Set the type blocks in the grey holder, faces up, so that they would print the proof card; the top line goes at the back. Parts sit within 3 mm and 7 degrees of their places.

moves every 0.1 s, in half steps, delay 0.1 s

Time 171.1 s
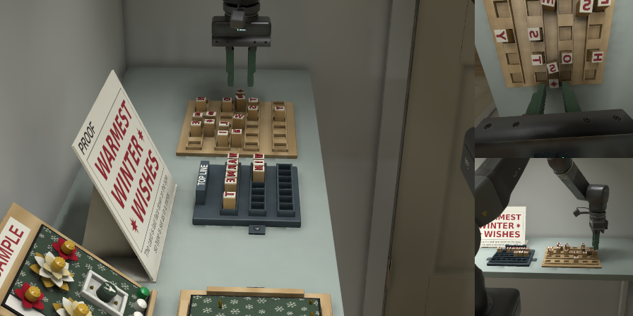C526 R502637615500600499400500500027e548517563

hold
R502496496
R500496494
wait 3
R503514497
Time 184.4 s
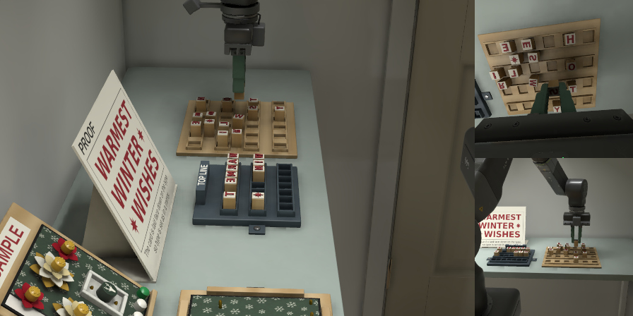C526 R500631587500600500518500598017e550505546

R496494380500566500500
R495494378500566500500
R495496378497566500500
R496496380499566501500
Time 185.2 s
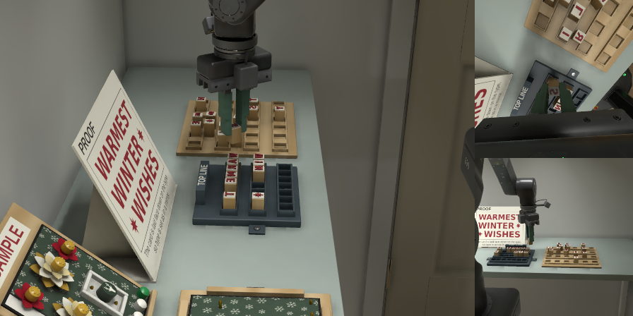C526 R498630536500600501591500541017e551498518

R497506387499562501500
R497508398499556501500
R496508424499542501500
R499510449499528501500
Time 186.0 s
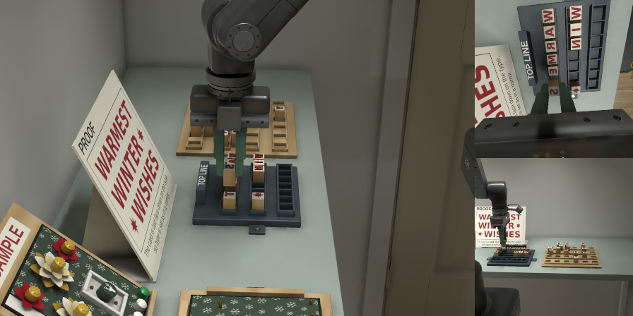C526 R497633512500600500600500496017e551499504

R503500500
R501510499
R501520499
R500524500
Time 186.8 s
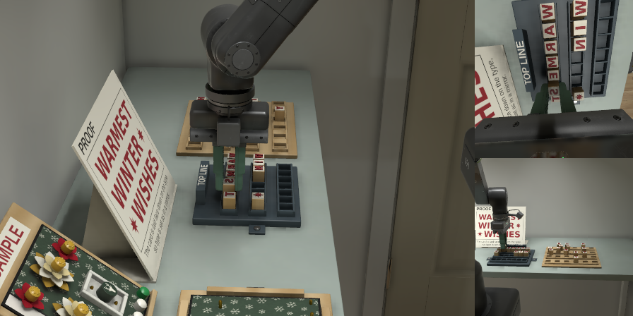C526 R497640512500600500600500496017e546503503

R503512500
R501510499
hold
hold
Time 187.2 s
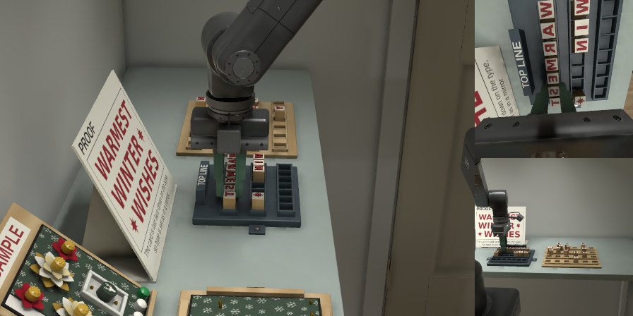C526 R497642512500600500600500496017e545505503

R501498499500500500510
R501496499
hold
hold
hold
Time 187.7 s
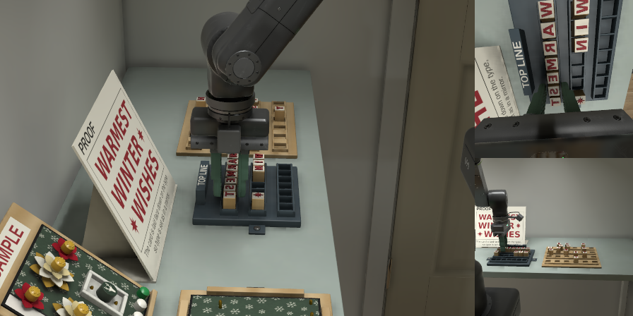C526 R497642512500600501600500496027e545504503

R501498501
hold
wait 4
R503498503
hold
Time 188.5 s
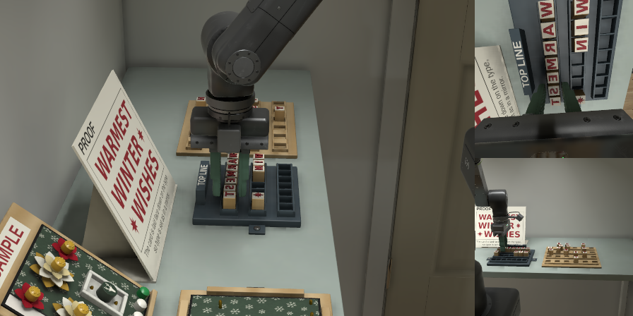C526 R497642512500600500600500496027e545504503

hold
hold
R501480501
R501464504
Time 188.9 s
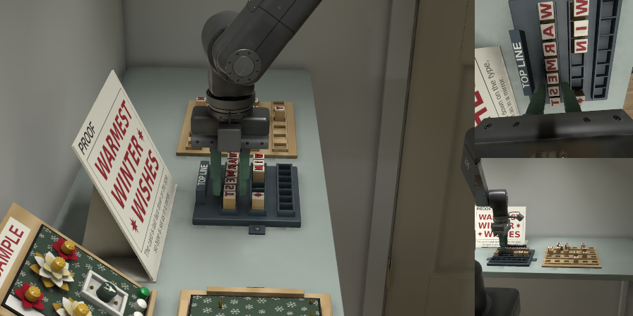C526 R497640512500600500600500496027e546503503

R504464516
R508476534
R508484564
R512486588
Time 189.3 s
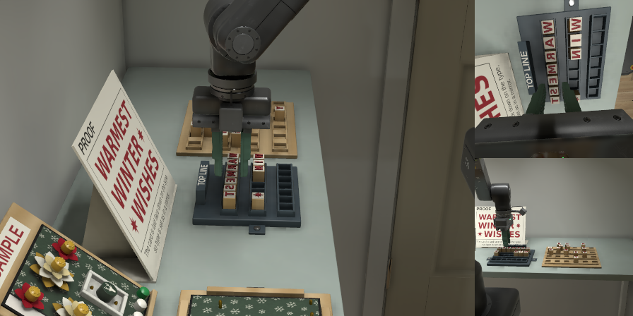C526 R498635519500600500600500496027e550500508

R514488605
R515492612
R515496615
R515496615
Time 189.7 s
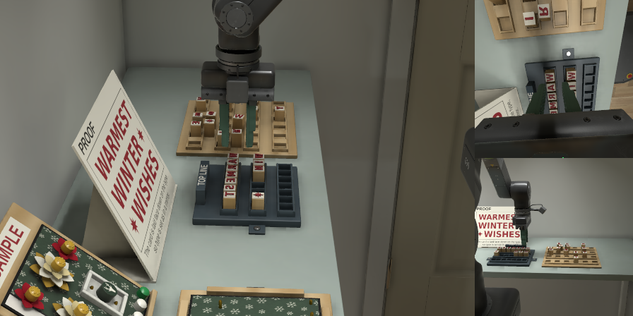C526 R500633543500600500600500496027e551499522

R515498615
R515498615
R515500615
R515500615
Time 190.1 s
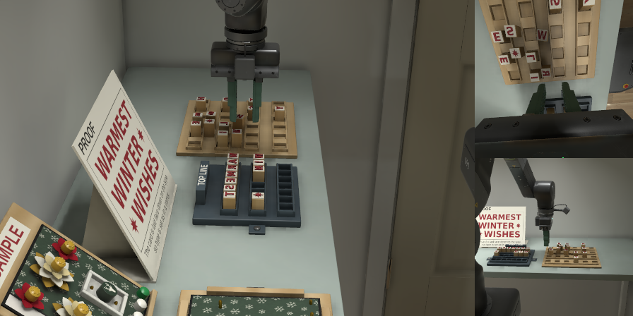C526 R503633567500600500600500496027e551501536

R517504614
R515506612
R514508608
R514510597
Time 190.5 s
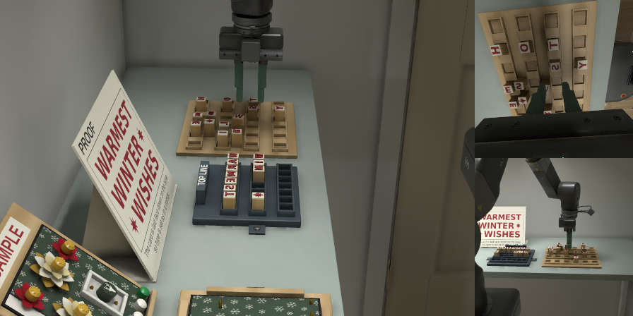C526 R506634592500600500600500496027e551506550

R511512572
R507512545
R504508521
hold
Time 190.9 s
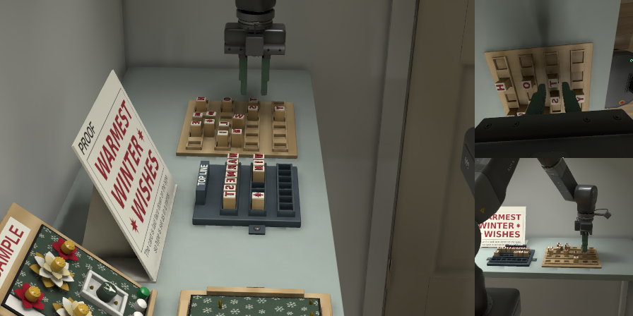C526 R508637603500600500600500496027e551510557

hold
hold
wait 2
R502498496
hold
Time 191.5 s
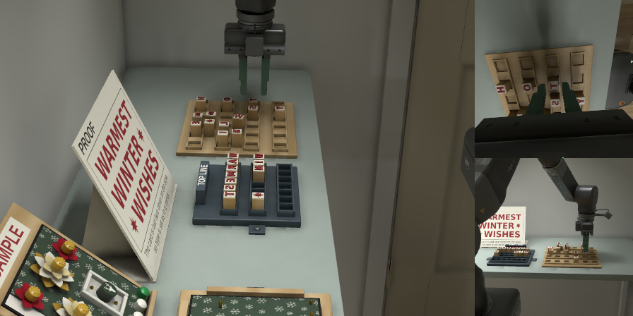C526 R508637603500600500600500496027e551510557

R502498496
hold
hold
R501514499
R501528499
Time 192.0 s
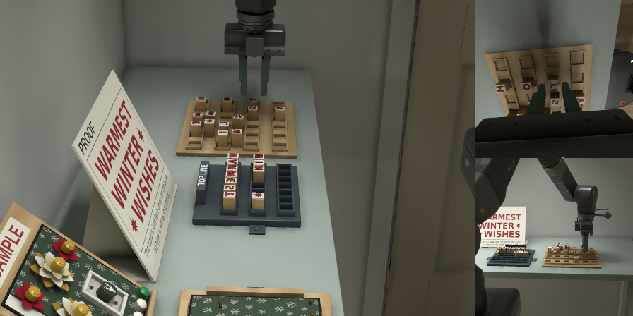C526 R508638603500600500600500496027e550510557

R501528499
R500516497500502500483
R500508497
R501504499500500500500
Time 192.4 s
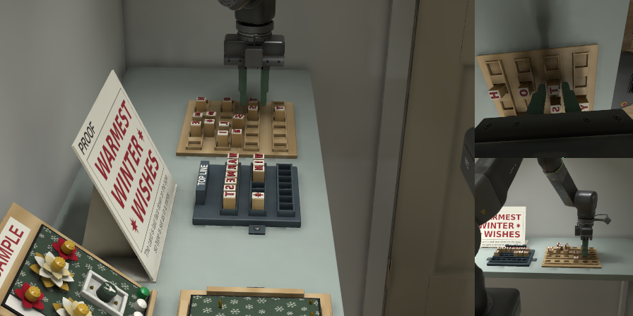C526 R507643603500600500600500495027e548513558

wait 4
R503498497500500500493
hold
hold
hold
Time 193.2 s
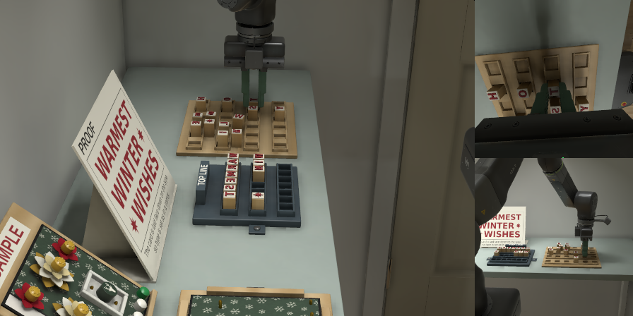C526 R508643603500600500600500496017e548513559

R501486499
R501470499
R501456499
R502450496
R502460482
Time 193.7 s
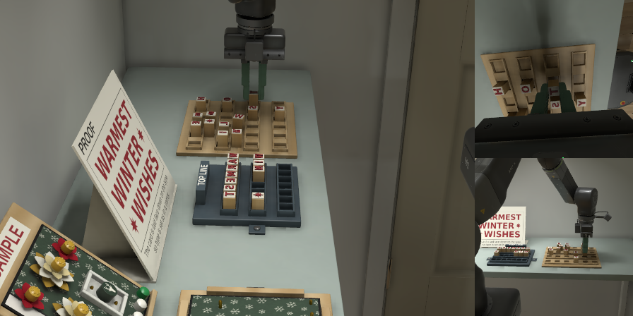C526 R508636603500600500600500496017e552509556

R501474463
R500484434
R501486408
R503490390
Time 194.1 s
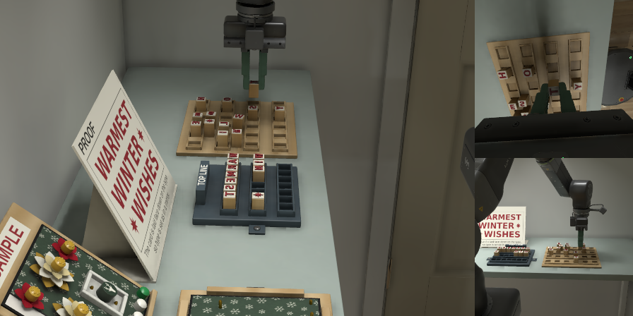C526 R508631593500600500600500496017e553503548

R503492384
R502494383
R502496380
R502498380
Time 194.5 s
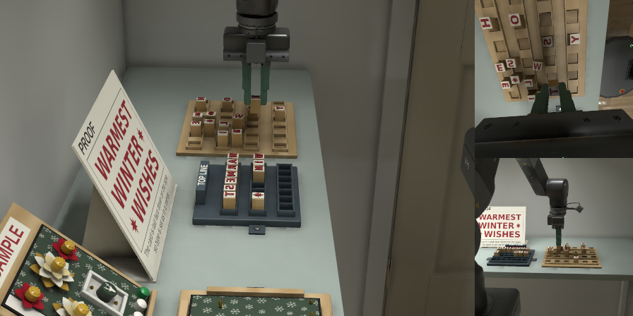C526 R508630568500600501600500496017e555498534

R502498383
R502500383
R502502383
R502506388
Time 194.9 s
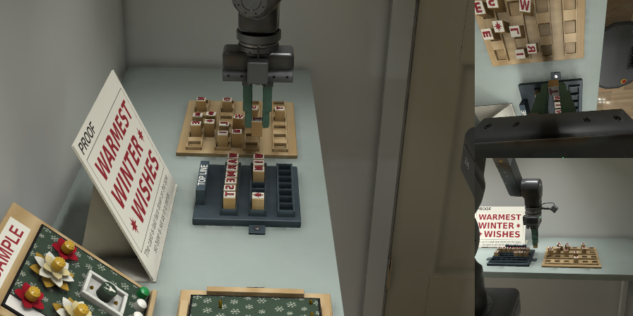C526 R508630543500600501600500496017e556495520

R503508401
R503510425
R503512451
R502508476
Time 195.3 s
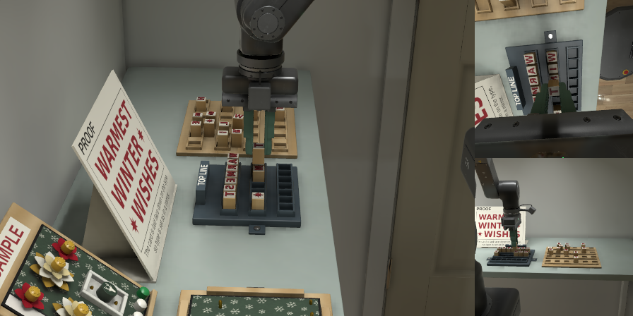C526 R508632524500600501600500496017e555495510

R502502493
hold
hold
hold
hold
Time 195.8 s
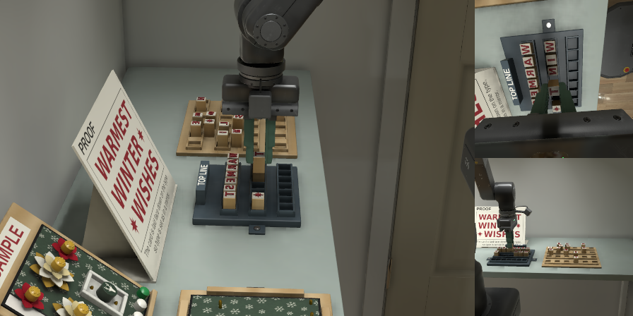C526 R508633522500600500600500496017e555496510

R501500501
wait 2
R501498501
hold
R501500501
R501510499
R501520499
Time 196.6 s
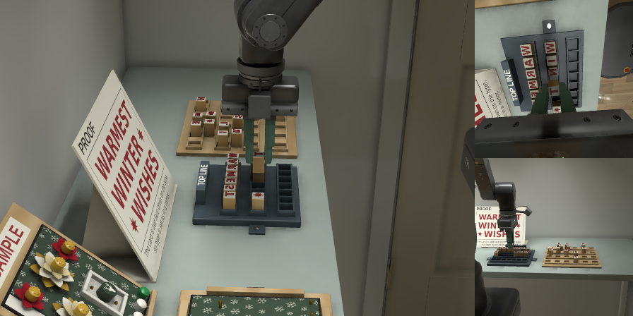C526 R508634523500600500600500496017e554496510

R503524500
R503524500
R503520500
R503518500
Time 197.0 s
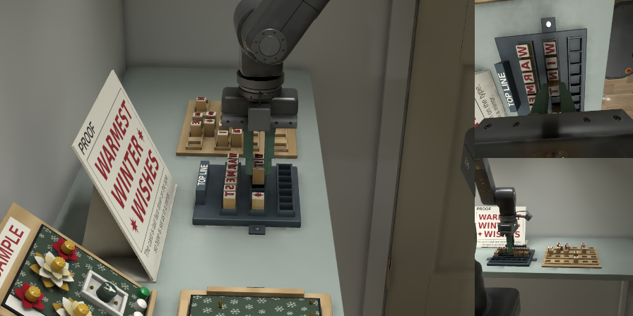C526 R508639523500600500600500496017e550499510

R501514501
R501512501
hold
R501502501
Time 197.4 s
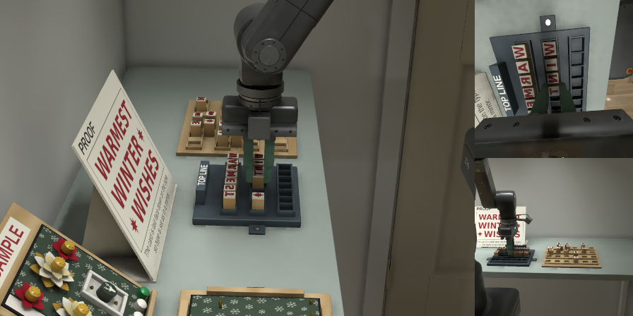C526 R508642522500600500600500496017e548501509

hold
hold
R501498501500500500510
hold
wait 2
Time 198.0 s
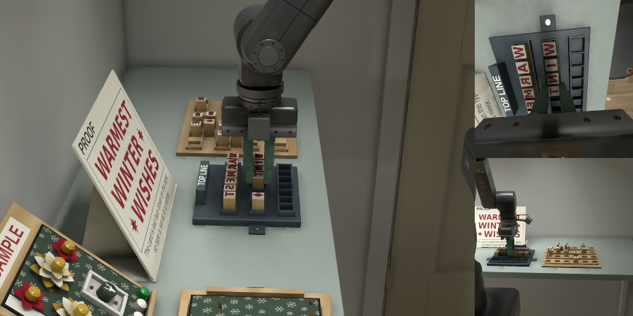C526 R508642523500600500600500496027e548501510

hold
R501498499
hold
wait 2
R503480500
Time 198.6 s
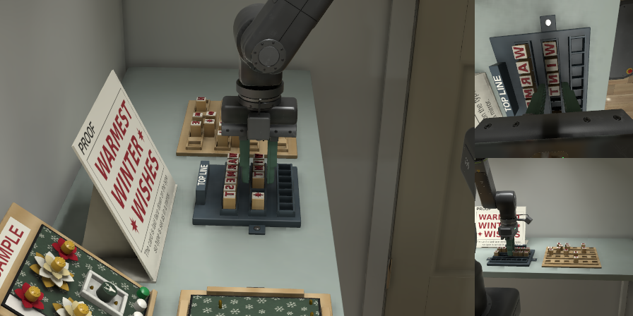C526 R508642523500600500600500496027e548501509

R503462503500498500500
R497460517501486501500
R488472536500472500500
R476482564500448500500
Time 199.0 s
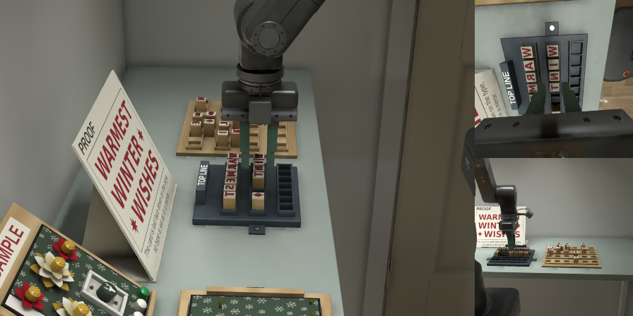C526 R507635526500600500600500506027e553497512

R468486588500428500500
R462490605500414500500
R459494613500406500500
R459498616501404501500
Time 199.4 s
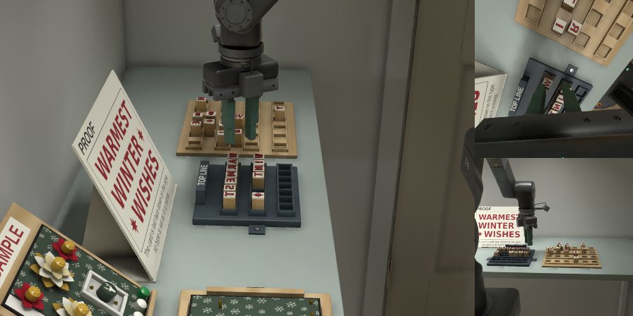C526 R498633547500600499579500561027e549500524

R460502615501404501500
R463506609501408501500
R465510599503418500500
R474514574503438500500
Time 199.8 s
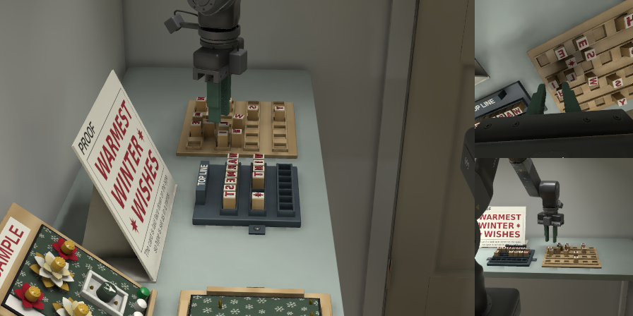C526 R490634571500600500525500597027e544508537

R483518546500458500500
R492512521500478500500
hold
hold
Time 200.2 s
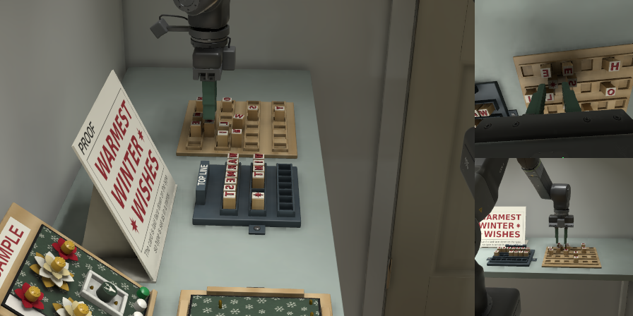C526 R487637577500600499505500600027e542512542

hold
hold
R501498499
hold
R502498496
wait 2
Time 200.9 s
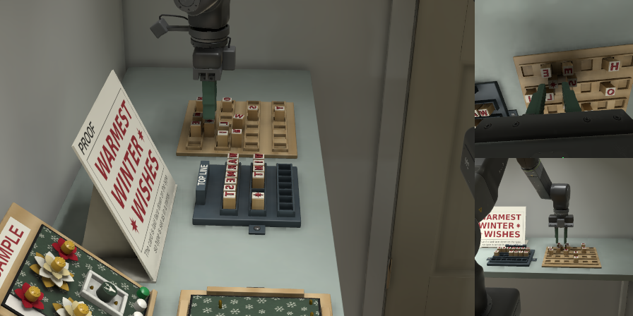C526 R488637577500600500505500600027e542512541

hold
R501512499
R501526499
R501528499
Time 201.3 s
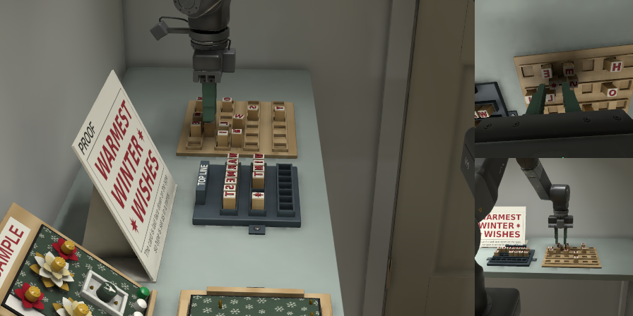C526 R487640577500600500505500600027e540513542

R503520500500500500483
R503510500
hold
hold
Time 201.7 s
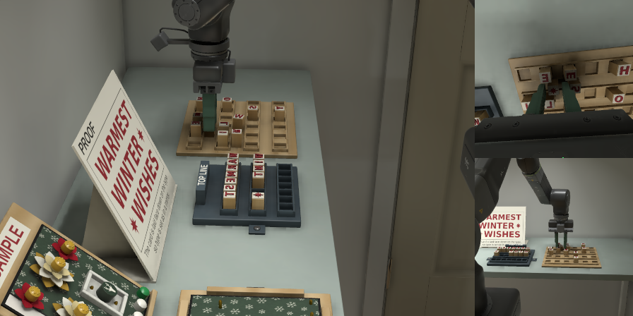C526 R488643577500600500505500600027e539515542

hold
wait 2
R501500499501500501493
hold
hold
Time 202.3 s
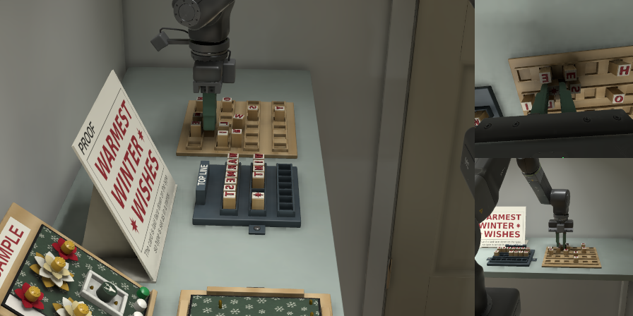C526 R488643577500600500505500600017e539515542

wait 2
R501486499
R501472499
R501456499
R503450497500502500500
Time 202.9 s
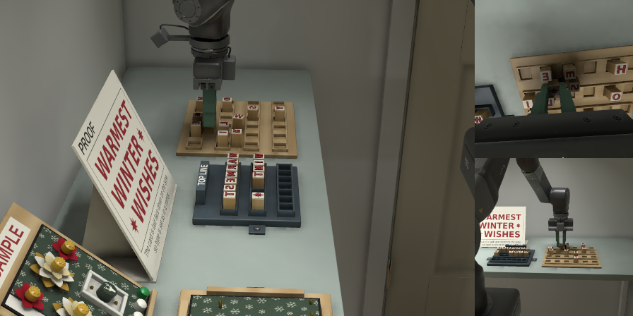C526 R488639577500600500505500600017e541512541

R510458488500514500500
R522472474500530500500
R538482453500552500500
R553486436499572499500
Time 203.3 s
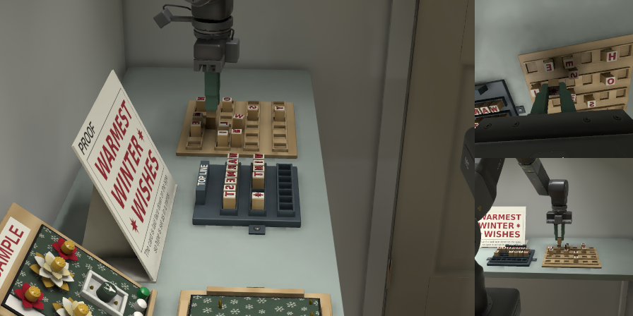C526 R490632573500600500521500598017e547506537

R563488424499584499500
R567492420500592500500
R569496416500596500500
R569500416500596500500
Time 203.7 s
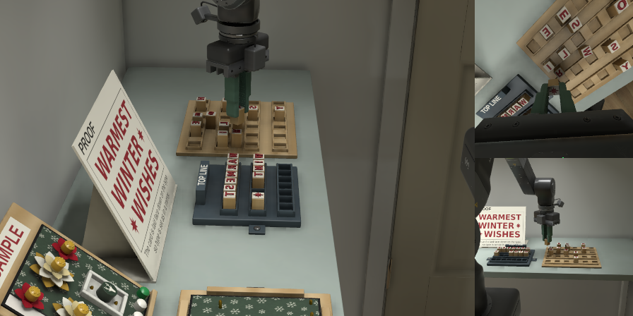C526 R504630557500600501575500566017e554497528

R566504421499590501500
R558508431499582501500
R545512449499564499500
R531514465499542499500
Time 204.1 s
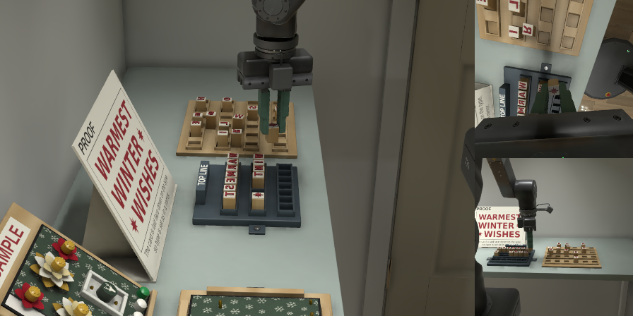C526 R516631541500600500600500510017e559493520

R516510482500520500500
R506502494500506500500
hold
hold
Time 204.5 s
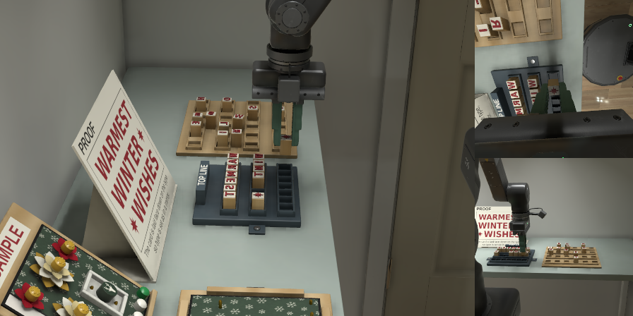C526 R519633538500600500600500496017e559493519

R501500499
hold
R501506499
R503516500
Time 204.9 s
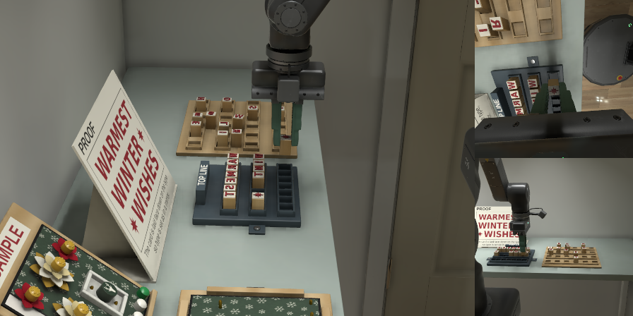C526 R519634538500600500600500496017e558493519

R503524500
R501524499
R501520499
R503518500
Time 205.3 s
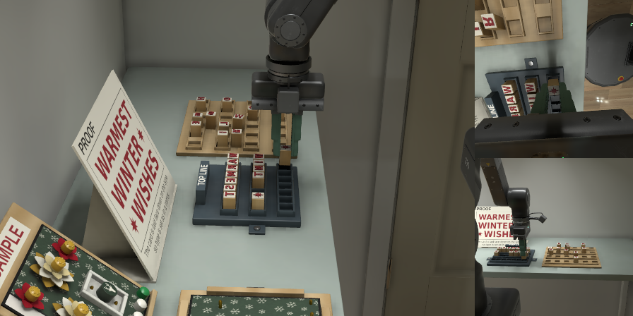C526 R519639538500600500600500496017e554496519

R501516501
R500514500
R501508499
hold
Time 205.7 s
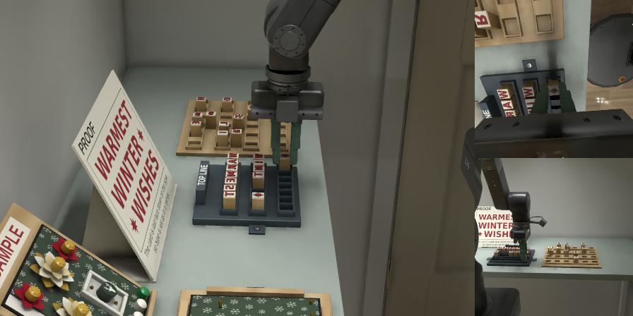C526 R519642538500600500600500496017e551498519

R503500500
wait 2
R500498500500502500510
hold
R503498500
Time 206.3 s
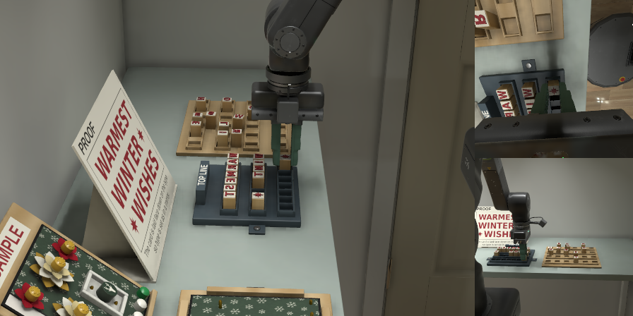C526 R519642538500600500600500496017e551498520

R503498500
hold
hold
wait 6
R503480500
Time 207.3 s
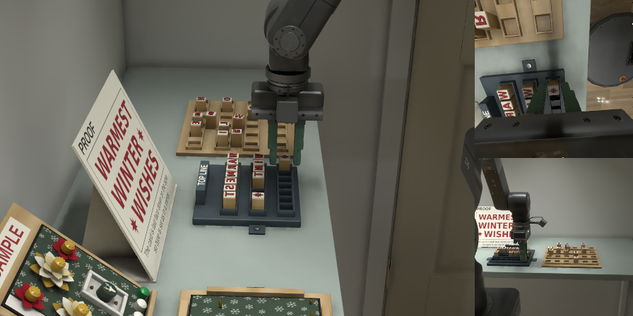C526 R519642538500600500600500495027e551498520

R501462501
R491462511
R478474523
R458482543
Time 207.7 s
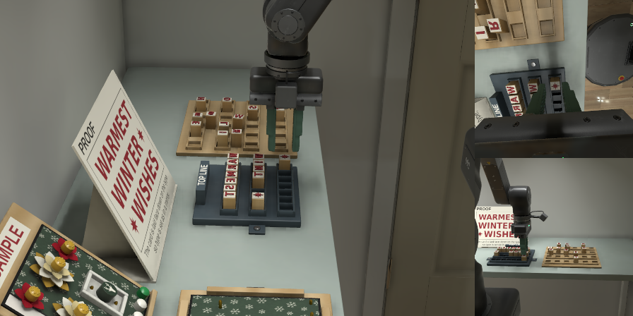C526 R517635541500600500600500496027e556495521

R440486559
R429490570
R423494576
R422498577
